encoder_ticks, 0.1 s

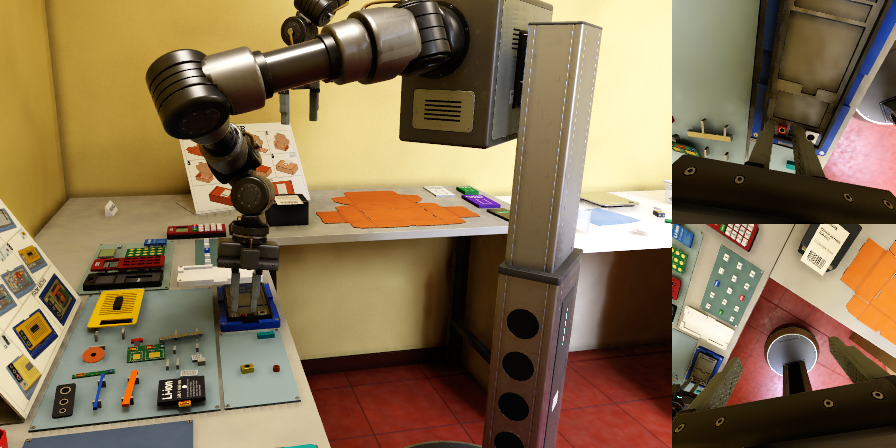R joints 128 -3 -133 95 -42 35 -173, 526 -43 335, 0 0 -100, 0 -100 0, 110. L joints 70 58 -113 120 -69 -34 -73, 321 412 32, -1 17 -98, -70 -71 -12, 24. Torso joints 833. Base. Camera -372 1175 476, 52 -81 -27, -84 -54 2
3506,2016,532,3124,1567,2444,85,110,2840,2711,765,3418,1265,1666,1222,24,833,0,0,2048

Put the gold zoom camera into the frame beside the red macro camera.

3506,2016,532,3125,1567,2443,85,110,2833,2772,787,3418,1338,1707,1121,24,833,0,0,2048
